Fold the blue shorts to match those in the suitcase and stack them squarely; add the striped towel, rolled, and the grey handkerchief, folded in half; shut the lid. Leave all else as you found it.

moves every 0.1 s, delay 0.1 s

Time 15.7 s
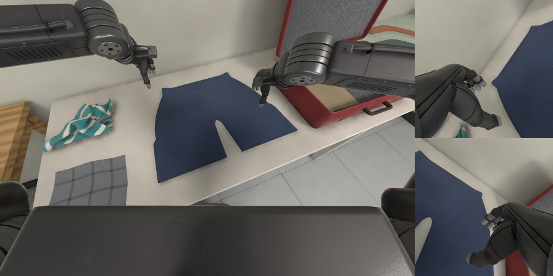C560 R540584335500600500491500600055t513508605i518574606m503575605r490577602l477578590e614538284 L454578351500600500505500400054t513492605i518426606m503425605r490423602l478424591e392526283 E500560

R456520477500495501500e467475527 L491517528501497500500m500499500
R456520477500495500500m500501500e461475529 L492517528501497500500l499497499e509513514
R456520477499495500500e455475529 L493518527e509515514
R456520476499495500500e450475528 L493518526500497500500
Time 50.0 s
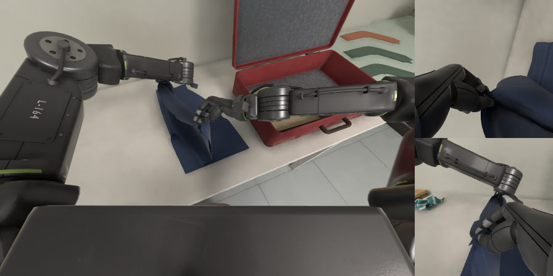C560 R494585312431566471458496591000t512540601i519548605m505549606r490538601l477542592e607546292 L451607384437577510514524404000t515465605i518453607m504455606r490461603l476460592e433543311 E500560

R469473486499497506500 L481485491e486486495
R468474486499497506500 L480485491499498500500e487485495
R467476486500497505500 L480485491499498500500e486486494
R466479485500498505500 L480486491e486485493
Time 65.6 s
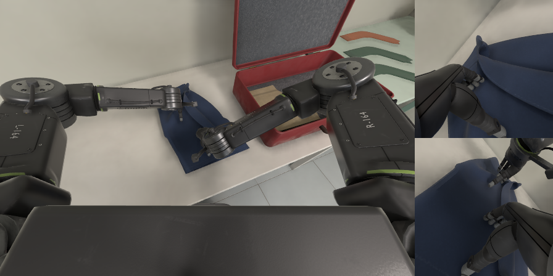C560 R498632317503600502456500590081t513492604i518587605m503587605r489587602l477586586e573554311 L469632361500600500520500402081t513509604i518413605m503412605r490413602l477416588e412559302 E500560

R516499505e513492497 L514499507
R517499506 L516499508e518499509
R518499506 L517499508
R519499506 L518499508
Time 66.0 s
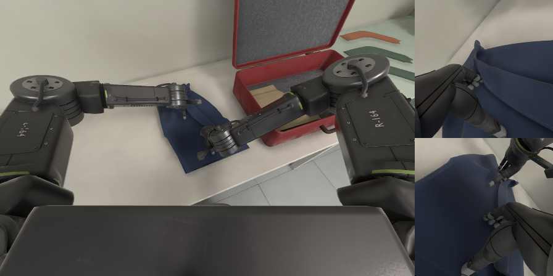C560 R502632319503600502456500590081t513492604i518587605m503587605r489587602l477586586e576552310 L473632363500600500520500402081t513509604i518413605m503412605r490413602l477416588e416560304 E500560

R519500506 L518499508500499499500
R519500506 L518499508
R519500506 L517499508
R519499506 L517499508
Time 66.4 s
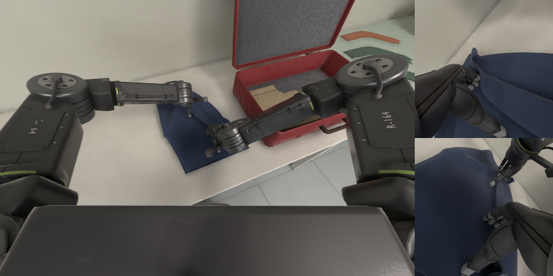C560 R508632321503600502455500590081t513492604i518587605m503587605r489588602l477586586e582551308 L479632366500600500520500402081t513509604i518413605m503412605r490413602l477416588e421560307 E500560

R518499506 L517499508
R517499506 L516499508
R515500505 L514499507
R512500503 L511499505
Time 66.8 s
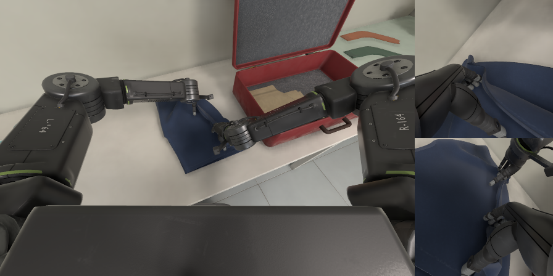C560 R514632323503600502455500590081t513492604i518587605m503587605r489588602l477586586e588550305 L484632369500600500521500402081t513509604i518413605m503412605r490413602l477416588e427561308 E500560

R510499502 L508499503
R506499501 L505500502
hold
hold
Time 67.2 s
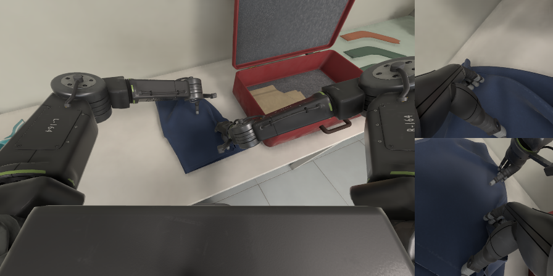C560 R517632324503600502455500590081t513492604i518587605m503587605r489588602l477586586e591549304 L487632370500600500521500402081t513509604i518413605m503412605r490413602l477416588e430562309 E500560

L500499499
hold
hold
hold
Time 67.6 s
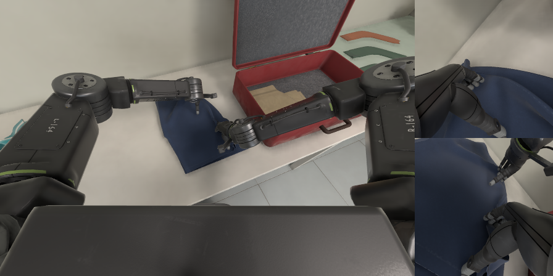C560 R517632324503600502456500590081t513492604i518587605m503587605r489588602l477586586e591549304 L487632371500600500521500402081t513509604i518413605m503412605r490413602l477416588e430562309 E500560

hold
L499499499
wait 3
R503500501 L502500501
R508500502e508502495 L506500503
R514499504e516505490 L512500505
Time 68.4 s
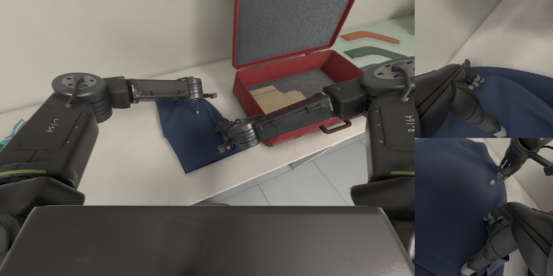C560 R518632325503600502455500590081t513492604i518587605m503587605r489588602l477586586e592549304 L487632371500600500521500402081t513509604i518413605m503412605r490413602l477416588e430562309 E500560

R518499505e520506487 L516499507
R520500506e521505486 L518499508
R521500506e518501487 L518499509500501500500
R521500506e518499487 L518499508
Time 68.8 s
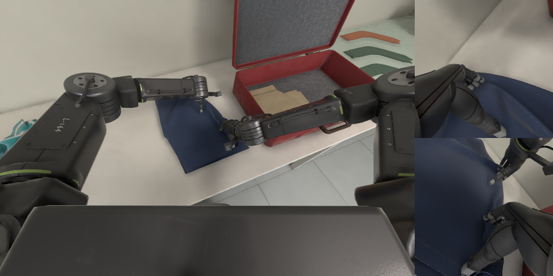C560 R523632326503600502455500590081t513492604i518587605m503588605r489588602l477586586e597551300 L492632373500600500521500402081t513509604i518413605m503412605r490413602l477416588e435562310 E500560

R520500506e516498488 L518499508
R520500506e516501487 L518499507
R520499505499500499500e517505485 L517499507
R520498505499500500500e516503485 L517498506
